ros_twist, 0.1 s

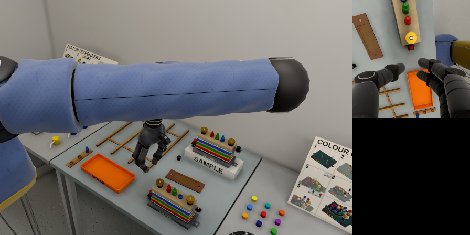R 540 -265 170, -7 1 -100, -97 25 7, 26, tips 0 -25 176, 15 24 178, -15 24 178. Base. Camera -131 -750 948, 72 41 -56, 54 -84 7

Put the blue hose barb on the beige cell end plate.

twist: {linear: {x: 0.015, y: 0.231, z: -0.019}, angular: {x: -0.01, y: -0.01, z: 0.12}}
gripper: {position: 0.026}
thumb: {thumb_x: 0.000, thumb_y: 0.000, thumb_z: 0.000}
index: {index_x: 0.000, index_y: 0.000, index_z: 0.000}
middle: {middle_x: 0.000, middle_y: 0.000, middle_z: 0.000}
cmd_vel: {linear: {x: 0.000, y: 0.000}, angular: {z: 0.00}}
